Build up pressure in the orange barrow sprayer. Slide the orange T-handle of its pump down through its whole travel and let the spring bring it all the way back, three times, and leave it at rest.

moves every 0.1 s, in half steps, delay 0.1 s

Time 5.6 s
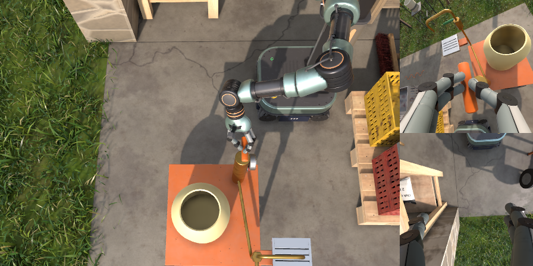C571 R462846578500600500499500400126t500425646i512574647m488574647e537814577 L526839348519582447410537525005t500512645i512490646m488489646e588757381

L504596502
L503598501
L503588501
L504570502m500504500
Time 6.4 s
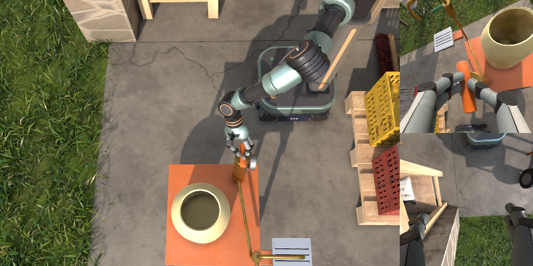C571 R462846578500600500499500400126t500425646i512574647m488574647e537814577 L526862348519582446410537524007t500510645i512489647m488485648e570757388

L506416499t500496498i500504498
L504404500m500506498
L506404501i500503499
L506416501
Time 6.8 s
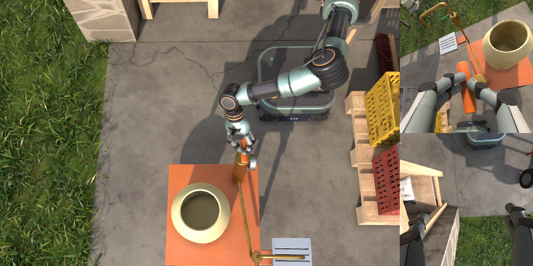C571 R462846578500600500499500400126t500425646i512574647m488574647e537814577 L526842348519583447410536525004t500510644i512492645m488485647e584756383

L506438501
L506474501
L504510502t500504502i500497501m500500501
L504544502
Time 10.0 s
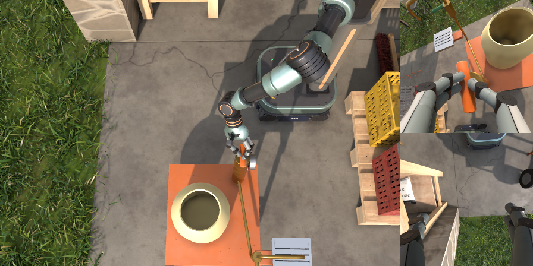C571 R462846578500600500499500400126t500425646i512574647m488574647e537814577 L526861348519582446410537524007t500511645i512489646m488485648e570757388

L506416499m500509498
L506404499m500509498
L504404500t500501500m500509497
L503420501m500509497
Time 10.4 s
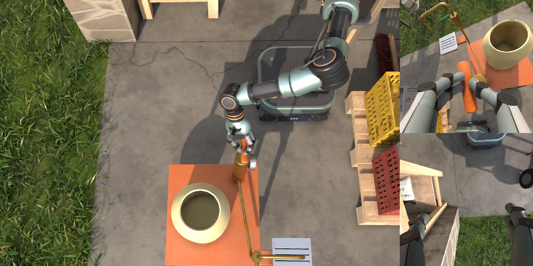C571 R462846578500600500499500400126t500425646i512574647m488574647e537814577 L526842348519583447410536525008t500513646i512489646m488487648e584757382

L503436501m500509497
L503462501t500499500
L504484502t500499500m500498500
Lm500495501
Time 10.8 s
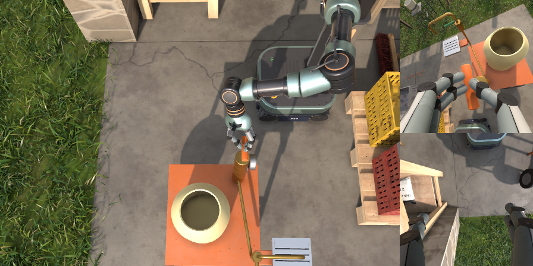C571 R462846578500600500499500400126t500425646i512574647m488574647e537814577 L526832348519583447410536525004t500513646i512489646m488495645e591758380

hold
Lm500497501
hold
L507496503
L509494504m500499500
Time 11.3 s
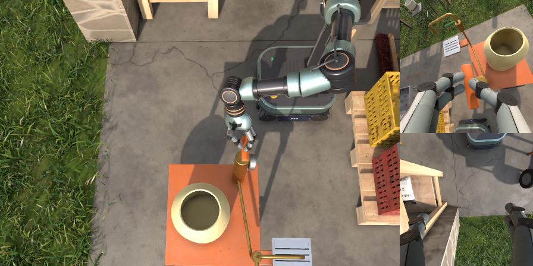C571 R462846578500600500499500400126t500425646i512574647m488574647e537814577 L526832348519583447410536525006t500512646i512489646m488490646e591757381

hold
hold
hold
hold
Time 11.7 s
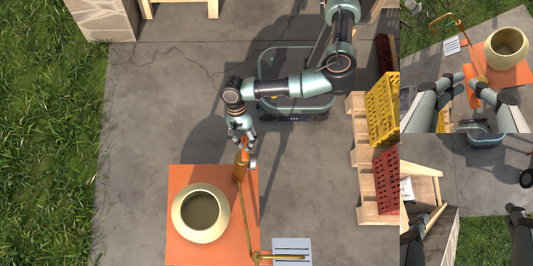C571 R462846578500600500499500400126t500425646i512574647m488574647e537814577 L526831348519583447410536525006t500512646i512489646m488489646e592759380

L503466508t500508500i500492500m500491500
L500434514t500517500i500483500m500483500
L496412528t500523499i500478500m500479500
L494408539t500526500i500475501m500475501
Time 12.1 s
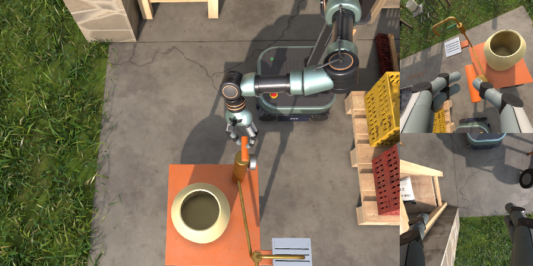C571 R462846578500600500499500400126t500425646i512574647m488574647e537814577 L526825349519583447410536525020t500519646i512483646m488482647e593757380

L489414547t500527500i500472500m500472500
L488426550t500526500i500471500m500470500
L490446541t500527499i500473499m500475499
L493462530t500523500i500476500m500479500
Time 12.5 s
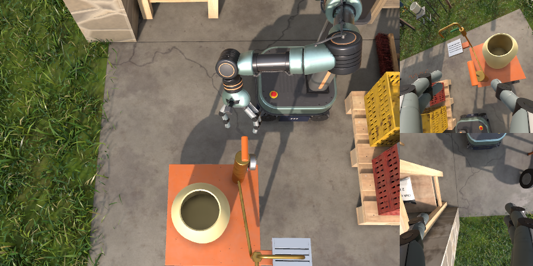C571 R462846578500600500499500400126t500425646i512574647m488574647e537814577 L523806359519582447410536525093t500556646i512446647m488446648e590741387

L499480517i500484499
Lt500506500m500490499
R503498501 Lt500502499
L503498501
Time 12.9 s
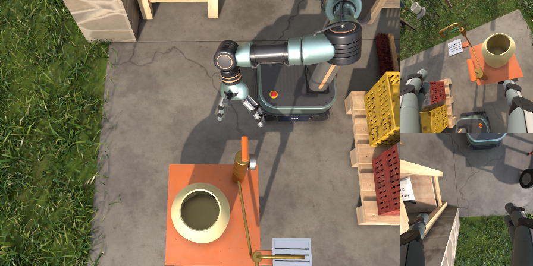C571 R462846578500600500499500400126t500425646i512574647m488574647e537814577 L522802362519583447410536525126t500574646i512426647m488429647e589735391

Lm500499500
hold
hold
hold
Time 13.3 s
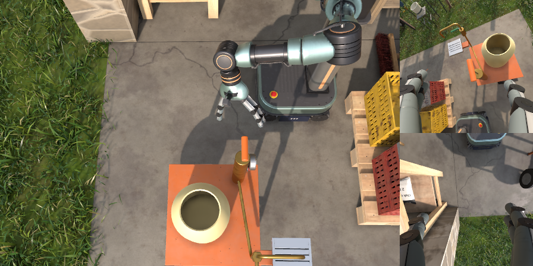C571 R462846578500600500499500400126t500425646i512574647m488574647e537814577 L521802362519583447410536525126t500575645i512426646m488426647e589735391

hold
hold
hold
hold
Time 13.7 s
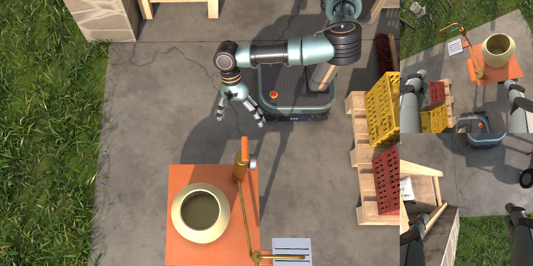C571 R462846578500600500499500400126t500425646i512574647m488574647e537814577 L522802362519583447410536525126t500575645i512426646m488426647e589735391

hold
hold
hold
hold
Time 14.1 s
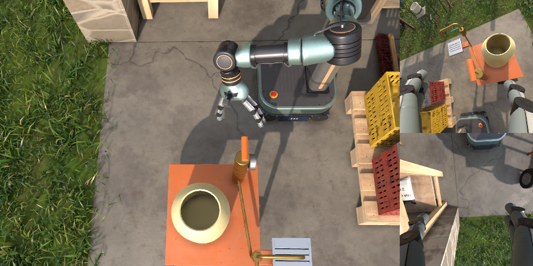C571 R462846578500600500499500400126t500425646i512574647m488574647e537814577 L522802362519583447410536525126t500575645i512426646m488426647e589735391

done
